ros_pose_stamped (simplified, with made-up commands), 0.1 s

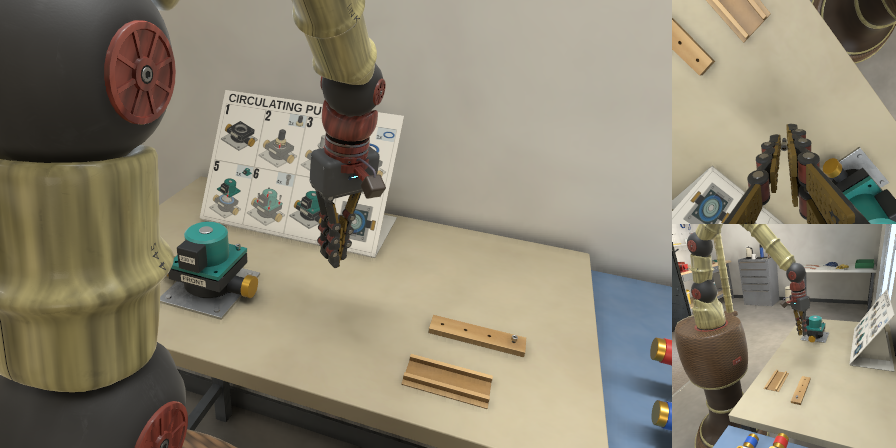R 541 154 150, 5 9 -99, -92 40 -1, 8. Base. Camera -78 -266 618, 72 49 -49, 58 -81 4
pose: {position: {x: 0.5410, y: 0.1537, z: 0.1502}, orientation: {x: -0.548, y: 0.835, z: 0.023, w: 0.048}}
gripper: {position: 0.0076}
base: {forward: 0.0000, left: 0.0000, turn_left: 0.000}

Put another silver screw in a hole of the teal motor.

pose: {position: {x: 0.5108, y: 0.2165, z: 0.1585}, orientation: {x: -0.639, y: 0.767, z: 0.032, w: 0.044}}
gripper: {position: 0.0000}
base: {forward: -0.0001, left: 0.0000, turn_left: 0.000}
